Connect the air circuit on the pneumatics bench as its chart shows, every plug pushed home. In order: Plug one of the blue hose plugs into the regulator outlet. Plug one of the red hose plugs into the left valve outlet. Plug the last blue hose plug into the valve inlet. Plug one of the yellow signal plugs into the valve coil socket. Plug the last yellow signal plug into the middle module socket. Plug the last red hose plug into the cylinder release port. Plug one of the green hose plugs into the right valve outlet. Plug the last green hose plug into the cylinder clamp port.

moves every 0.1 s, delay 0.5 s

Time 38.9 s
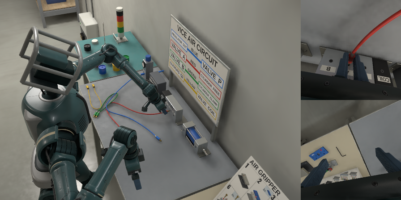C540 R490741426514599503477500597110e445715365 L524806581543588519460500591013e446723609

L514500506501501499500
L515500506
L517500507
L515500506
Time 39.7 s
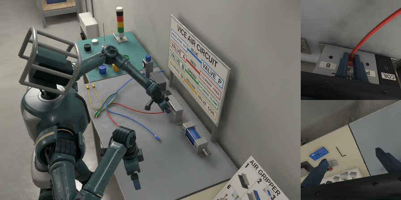C540 R489741426514599503477500597110e445715365 L528806583541589519460499592013e448724607

L501499500
L501499500
hold
hold
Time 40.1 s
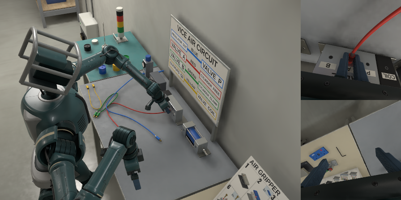C540 R490741426514599503477500597110e445715365 L528806583541589519460499592013e448724606

L501499500500500499511
hold
hold
hold
L495494498500500500506
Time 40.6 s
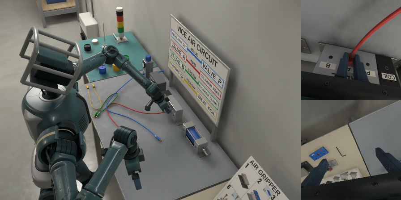C540 R490741426514599503477500597110e445715365 L528806583543588519460499592013e447724607

L488480495e493486506
L484470488500506500500e489480509
L481468478500516501500
L483475470500525501500
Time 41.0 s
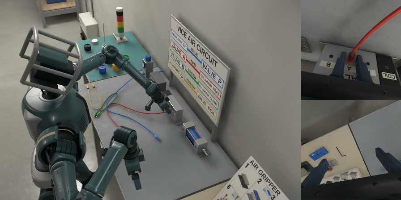C540 R490741426514599503477500597110e445715365 L529805583543588519460500592024e447724607

L488485465500532501500
L492494464500536501500
L493497464500536501500e501497499
L493500463500536501500e505498496
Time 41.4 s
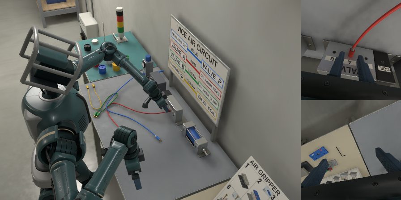C540 R490741426514599503477501597110e445715365 L525798580544588517463500593030e444719610

L493504462501536501500e508501494
L493510464501534501500e511506492
L493516465500531500500e513509490
L494521470500524500500
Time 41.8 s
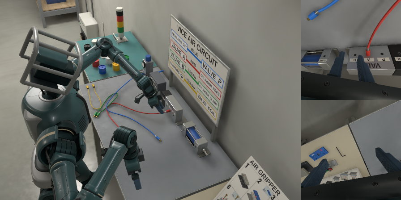C540 R490741426514599503477500597110e445715365 L519791566546589497507499600030e440716613

L495524478501516500500
L498517486500509500500
L498509494
hold
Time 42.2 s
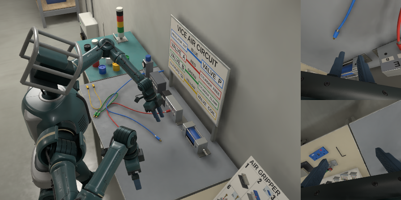C540 R490741426514599503477500597110e445715365 L516792550537590475556500583030e443716610

hold
hold
L499511498
L498522496500499499500
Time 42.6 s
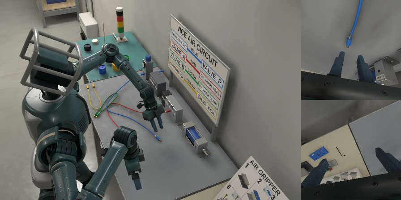C540 R490741426514599503477500597110e445715365 L514801540529590467576500565030e448722606

L498526496499498499500
L499524497
L499519499
L500514500
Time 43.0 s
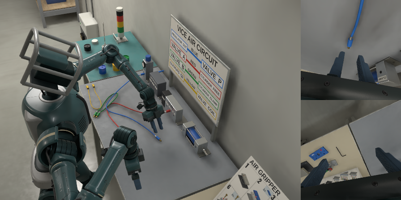C540 R490741426514599503477500597110e445715365 L514802540529590466576500565030e448722606

L500507500
hold
L500500500500500500470
hold
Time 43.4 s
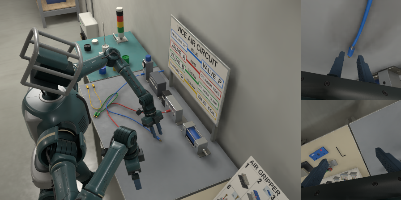C540 R490741426514599503477500597110e445715365 L513811538530589466575500566030e450728604

hold
hold
hold
hold
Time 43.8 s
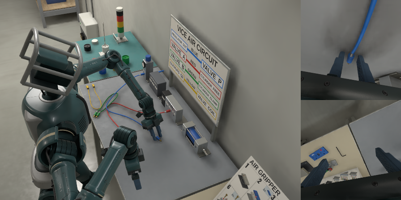C540 R490741426514599503477500597110e445715365 L513815538530589466575500566030e450730604

L500499500
L500492500e500492500
L500482500
L500474499
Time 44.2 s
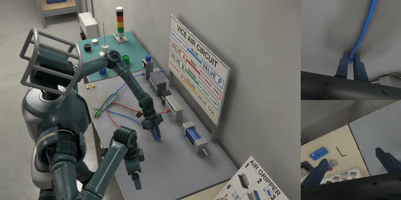C540 R490741426514599503477500597110e445715365 L513815538530589466575500566013e450730604

L499470499
L500469500
L500473500
L500484500
hold
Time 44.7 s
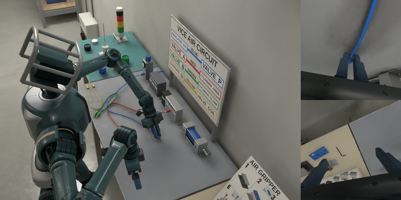C540 R490741426514599503477501597110e445714365 L513811538531589466575500566013e450727604

hold
hold
L497489509500492500500
L493477519500482500500e485480511
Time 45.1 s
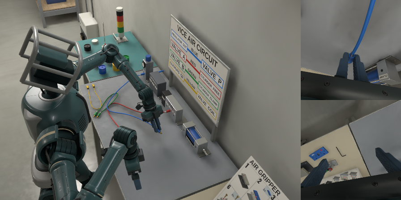C540 R490741426514599503477501597110e445714365 L513799538531589466575499566013e448721606

L489469528500475500500e477476516
L488467535500470501500
L490471542499466501500
L491481547499464501500
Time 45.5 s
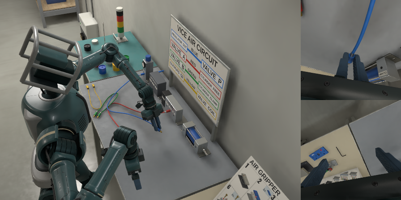C540 R490741426514599503477500597110e445714365 L513798538530589466575500566013e448721607

L495495552500464500500
L500509555500465500500e485504509
L503521555500469500500e492508505
L507527553500473500500
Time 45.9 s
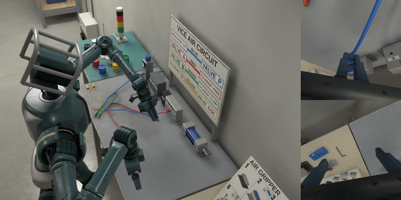C540 R490741426514599503477500597110e445715365 L509786549540589479548499588013e438712613

L508529546500479500500
L509526539500485500500
L508522530501490500500
L507517521501494500500
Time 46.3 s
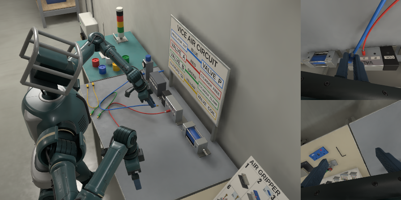C540 R490741426514599503477500597110e445715365 L507783571546589501497500600013e429712619

L504509511500497500500
L502503503
hold
hold
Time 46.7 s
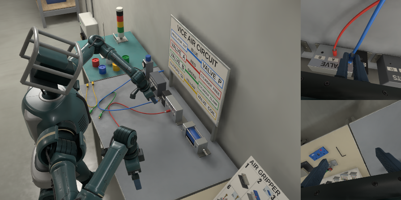C540 R490741426514599503477500597110e445715365 L510794591543589515465501594013e427717620

hold
hold
L504505494
L509510488
